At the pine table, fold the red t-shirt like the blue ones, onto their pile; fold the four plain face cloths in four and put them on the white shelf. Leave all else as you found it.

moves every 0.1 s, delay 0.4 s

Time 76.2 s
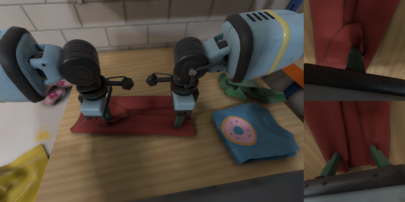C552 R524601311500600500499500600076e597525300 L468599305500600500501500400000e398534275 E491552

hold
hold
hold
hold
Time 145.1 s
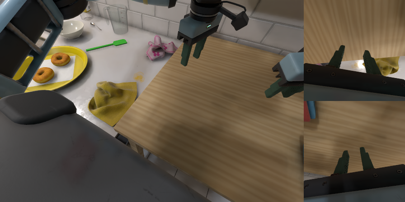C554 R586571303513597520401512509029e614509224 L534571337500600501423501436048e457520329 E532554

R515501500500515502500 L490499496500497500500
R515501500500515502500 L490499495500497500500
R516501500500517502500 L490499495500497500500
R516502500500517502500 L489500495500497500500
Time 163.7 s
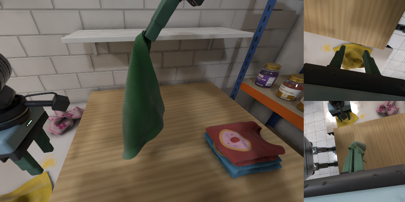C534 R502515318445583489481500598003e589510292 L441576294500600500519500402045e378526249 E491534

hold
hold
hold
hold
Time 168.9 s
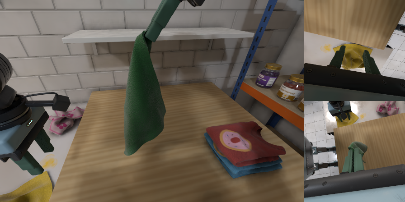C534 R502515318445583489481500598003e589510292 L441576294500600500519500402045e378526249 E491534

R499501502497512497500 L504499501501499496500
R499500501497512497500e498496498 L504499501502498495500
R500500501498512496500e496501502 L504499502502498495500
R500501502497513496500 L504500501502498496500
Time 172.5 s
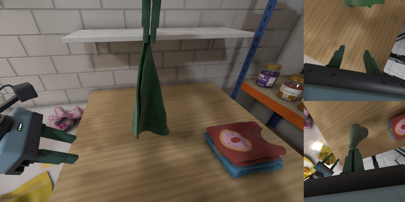C534 R502517324492599511600509495003e568494284 L457572299553577535548507412048e367538234 E491534

R500500501499516502500 L505498502503497494500
R500501502499516502500 L505498501503497494500
R500501502499516502500 L504498501502498495500
R500500502498516502500 L504498502502498495500
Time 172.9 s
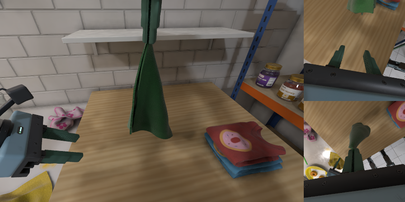C534 R502517325492599511594511468003e568494283 L460571300558571540551506414048e366539232 E491534

R500500502498515501500 L504498502503498495500
R500501502499515501500 L504499501503498495500
R500500502499514501500 L504499501502498495500
R501500501499513502500 L504498501502498495500
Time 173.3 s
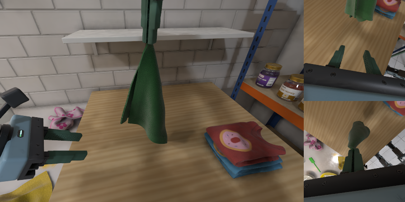C534 R502518326492599511583513446003e568493283 L462570300562564545555505417048e365541231 E491534

R501500501499513502500e500496496 L504498501502498495500
R501500502499513501500 L503499501502498496503
R500500502499513501500 L503499501502499496500
R500501502499513501500 L503498501502499496500
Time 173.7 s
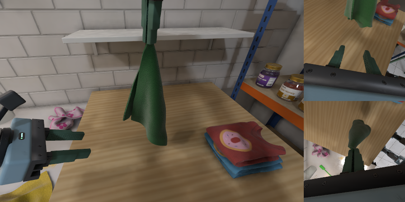C534 R502518327492599510569513429003e567493282 L464570301565557549558504419048e364543230 E491534

R500500502499512502500e501501502 L503498501502498496500
R500500501500511502500e502504505 L503498501502498496500
R501501501499512501500 L503499501502498496500
R501501502499511501500 L503499501502499496500
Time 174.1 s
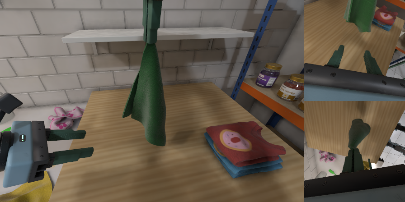C534 R503518327492599510554513417003e566491281 L465569302568551553561502420051e364544230 E491534

R500499501500507501500 L502499500
hold
hold
hold
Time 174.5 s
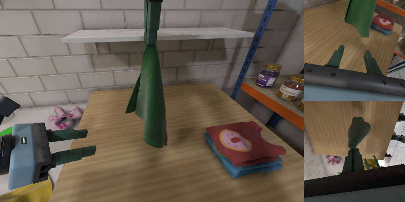C534 R503518328492599511540513409003e566492282 L466568302569546556563501422051e364546229 E491534

hold
hold
hold
hold
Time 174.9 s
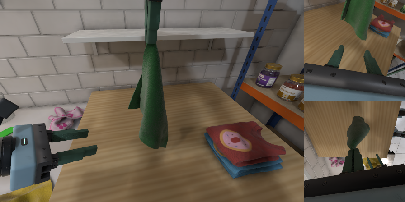C534 R503518328492599511532513406003e567492282 L467568302570544557563500422051e364546229 E491534

hold
hold
hold
hold
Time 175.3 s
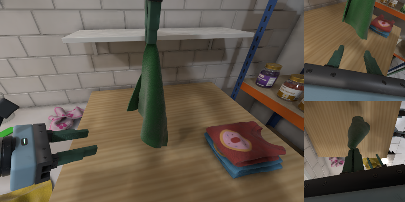C534 R503518328492599511532513406003e567492282 L467568302570544557563500422051e364546229 E491534

hold
hold
hold
hold
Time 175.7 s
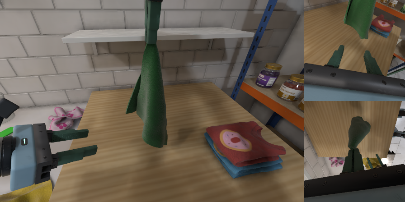C534 R503518328492599511532513406003e567492282 L467568302570544557563500422051e364546229 E491534

hold
hold
hold
hold
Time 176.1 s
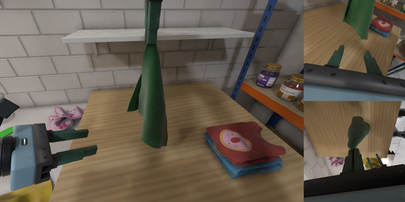C534 R503518328492599511532513406003e567492282 L467568302570544557563500422051e364546229 E491534

hold
hold
hold
hold
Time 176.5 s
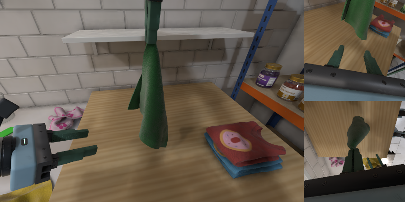C534 R503518328492599511532513406003e567492282 L467568302570544557563500422051e364546229 E491534

hold
hold
hold
hold
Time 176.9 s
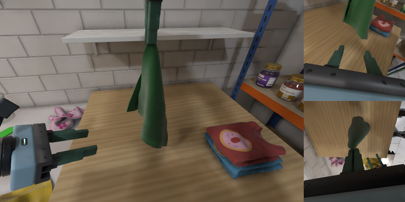C534 R503518328492599511532513406003e567492282 L467568302570544557563500422051e364546229 E491534

hold
L504498508501498500497
L507497515502497500495
L509496518503496501500e509497521
L509496520503496501497
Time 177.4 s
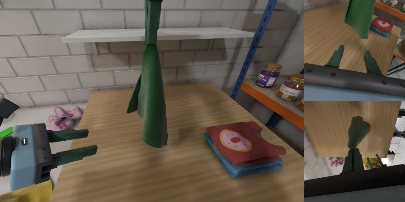C534 R503518328492599511532513406003e567492282 L467568302570544557563500422051e364546229 E491534

L511496521503496501500
L512497522503496501496
L513498523504495501500
L513499524504495501497
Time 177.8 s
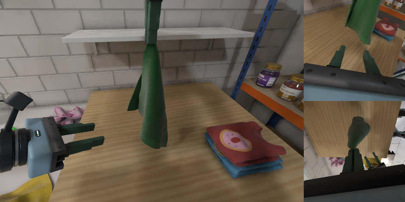C534 R503518328492599511532513406003e567492282 L470566308567542561567503426043e366546235 E491534

L514499524504495501500
L514499523504495501500
L514501521503497501500e516502521
L513504519501499501497
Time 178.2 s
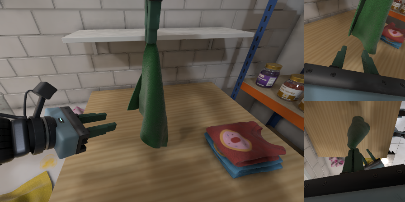C534 R503518328492599511532513406003e566492282 L475565318562540568571508430036e371547246 E491534

L512507517
L512509515
L511509514
L510509512
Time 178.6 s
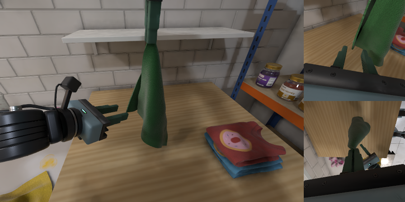C534 R503518328492599511532513406003e566492282 L481566328558538573575512435033e379549256 E491534

R500500500 L506506507
hold
hold
hold
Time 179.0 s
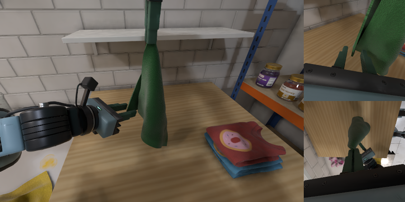C534 R503518328492599511532513406003e567492282 L486569335557538573575512435033e384551262 E491534

hold
hold
hold
hold
hold
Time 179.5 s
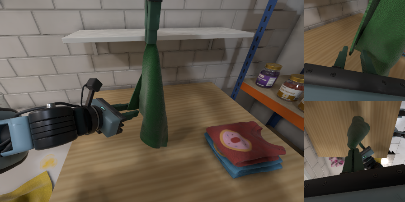C534 R503518328492599511532513406003e567492282 L488570336557538573575512435033e386552264 E491534

hold
hold
hold
hold
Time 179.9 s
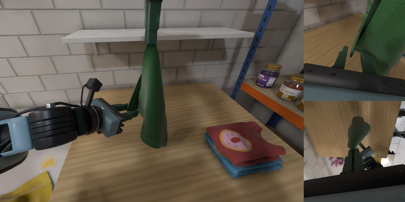C534 R503518328492599511532513406003e567492282 L488570336557538573575512435033e386552264 E491534

L499499500500500500489
L499498502500500500477
L499498503
L499498502
hold
L500499501
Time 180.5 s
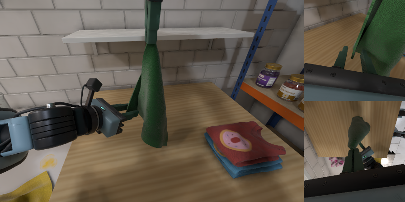C534 R503518328492599511532513406003e567492282 L487570336557538573575512435033e386552264 E491534

L500500501500500500495
L500500500500500500495
hold
hold
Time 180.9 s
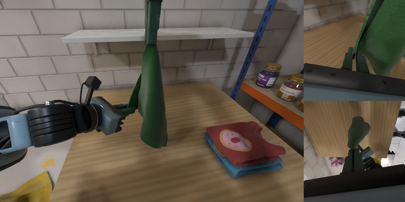C534 R503518328492599511532513406003e567492282 L487570337557538573575512435010e386552264 E491534

hold
hold
hold
hold
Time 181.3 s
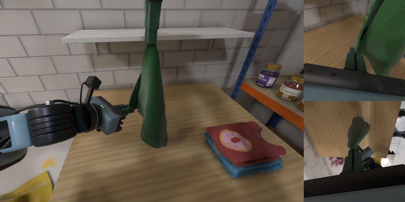C534 R503518328492599511532513406003e567492282 L487569337557538573575512435003e386552264 E491534

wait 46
R500500500500494499500 L500499500
R500500500501487499500 L500498499
R500500500501485499500 L499497499499500501500
R501500499501485499500 L499497499499501502500
R501500499501485499500 L498497498499501502500
R501500499501485499500 L497498498498501502500
R502500499501484500500 L497497497498502503500
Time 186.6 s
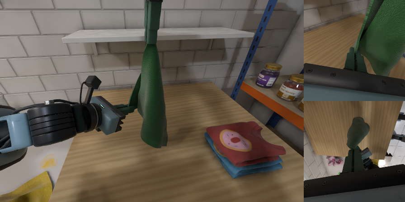C534 R503518328492599511541513410003e567493282 L487569337557538573575512435003e386551264 E491534

R502500499501484500500 L496497497498502503500
R502500499500485500500 L495496497497502504500
R502500498500485500500 L495496497497502505500
R503500498501485501500 L494495496497502505500e498481497
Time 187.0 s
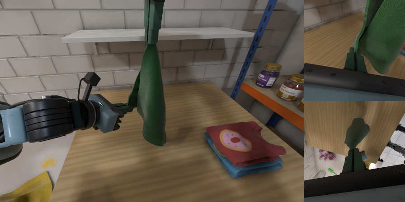C534 R503518328490599510560514421003e568494283 L486568336557541571574513434003e385548263 E491534

R503500498501484501500 L494495496496502505500
R503500498501484501500 L493495496496503505500
R502501498501485502500 L493495495496503506500
R502501498501485502500 L492494494496503506500
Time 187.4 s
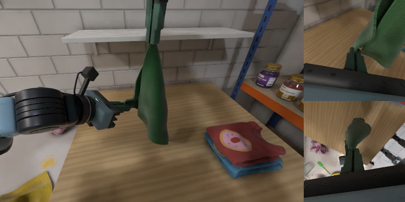C534 R504518327488599509577515437003e570495285 L484566334557547568571514431003e385542262 E491534

R504501498501485502500 L492493494496503506500
R504501498501485502500 L491493495495503506500
R503501498502485502500 L490493494495503507500
R503501498502485502500 L490492493495504507500
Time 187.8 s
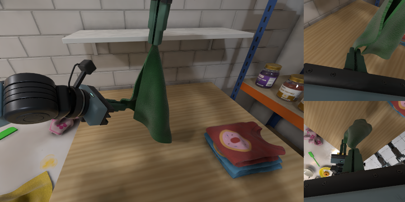C534 R505519327484598507588518457003e573497286 L481564333555555563567516427003e384536260 E491534

R503502497502485503500 L490491493495504507500
R504502497502484503500 L491490492495504507500e501488496
R504502498502484503500 L491490492495504507500e501488496
R504503498502485503500 L490490492495504507500
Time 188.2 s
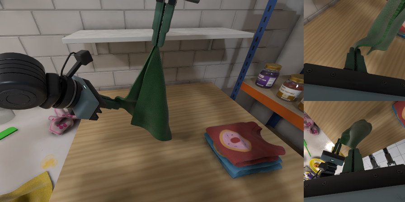C534 R507519326480598505595521478003e577499287 L478561330552564556562517423003e383531258 E491534

R504503497502485503500 L490489492495503508500
R504503497502485503500 L491489492495503508500
R504503498502486503500 L492489493495504507500
R502502499502492502500 L495494496
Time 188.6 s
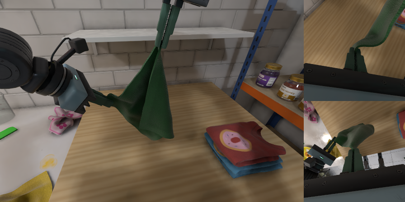C534 R508520325475597503597525502003e581502289 L473557326549573548555517418003e384526257 E491534

R500500499501497501500 L499498499499501502500
L500500500
R500500500 L500500500
hold
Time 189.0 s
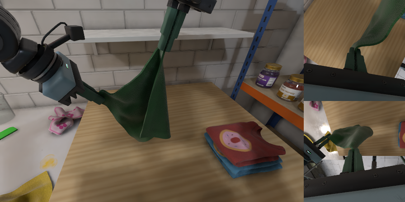C534 R510521324470595500593529523003e585505290 L469552323542582539548516414003e385522256 E491534

hold
R501502499501494501500 L497495497498501503500
R503504498503488503500e509504500 L494490493495503506500
R505505498504485504500 L494488492494504507500
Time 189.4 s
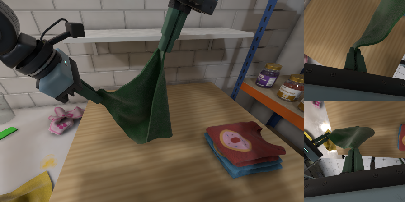C534 R510521323469595500592530526003e586506290 L469552322541583538547516413003e386521256 E491534

R505505497504485504500 L494488492495504507500
R503505497503485504500 L495488492495504508500
R503505497503485504500 L495489492495504508500
R504506497504485504500 L496490492495503507500
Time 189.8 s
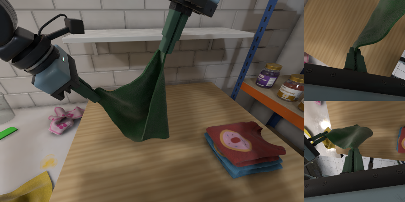C534 R511522323467595499589531534003e588507290 L468549321538586534545515412003e387519256 E491534

R504506498505486504500 L497490493495503507500
R504506498505486503500 L498491493495504507500
R503506498504486503500 L498492494495504507500
R503507498504486504500 L498493494495503506500
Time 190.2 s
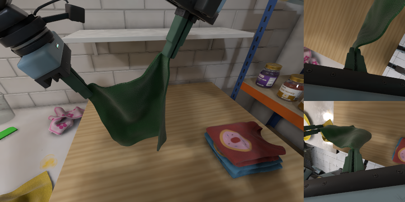C534 R512524322462593497577533555003e592511291 L465544317530592526538513408003e390515258 E491534

R503507498505486504500 L499493494495503506500e510498507
R503507497506486504500 L500494494496503506500
R503506498506486504500 L500495495496503506500
R503507498506486504500 L500496495496503506500
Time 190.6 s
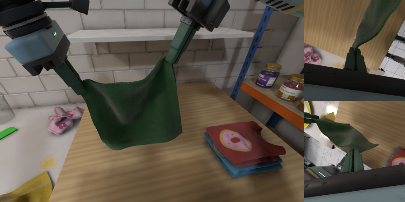C534 R514527321459591495564532570003e596515292 L464541314523596518532510406003e395511259 E491534

R503506498506486503500 L500496496497502505500
R502506498506486503500 L500497496497502505500
R502506499506486503500 L500497496497502504500
R502506499506487503500 L500498496497502504500
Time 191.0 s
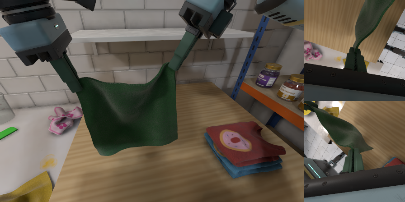C534 R515530320454589493543529586003e599520293 L464538312514599510526506404003e399510261 E491534

R502505498506487503500 L500499497497502504500
R502504499507487503500e505504499 L500499497498502503500
R502504499507486503500 L499499497498502502500
R501503499507486503500 L499499498498501502500
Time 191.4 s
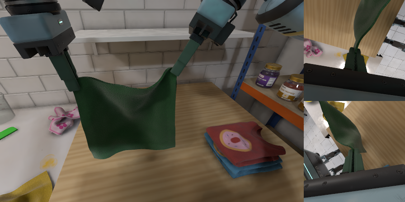C534 R516533319452587491523522595003e602524294 L464536310507600505523503403003e403508263 E491534

R500503500507487502500 L499500499499501502500
R500501500508487502500 L499500499
R500501499507488502500 L499499499499500501500
R501500500504493501500 L499499499
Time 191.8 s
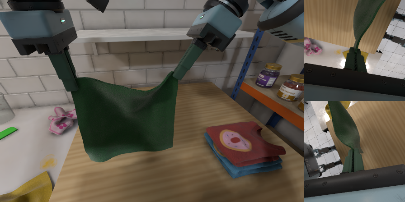C534 R517535319450586491505514599003e604527294 L464536309502600502520501402003e405507263 E491534

R501500500
R500500500
hold
hold
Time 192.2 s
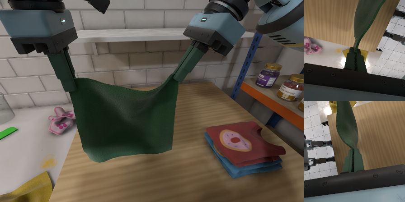C534 R517536318449585490483501599003e604529294 L463536308500600500519500402003e406506264 E491534

hold
hold
hold
hold
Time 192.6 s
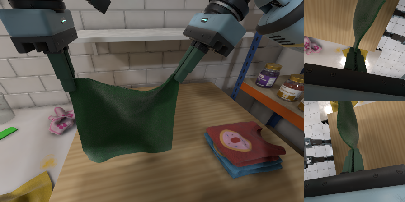C534 R517536318449585490481500598003e604529294 L463536308500600500519500402003e406506264 E491534

hold
hold
hold
hold
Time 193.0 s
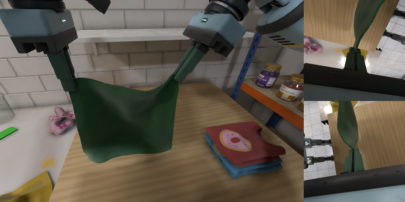C534 R517536319449585490481500598003e604529294 L463536308500600500519500402003e406506264 E491534

hold
hold
hold
hold
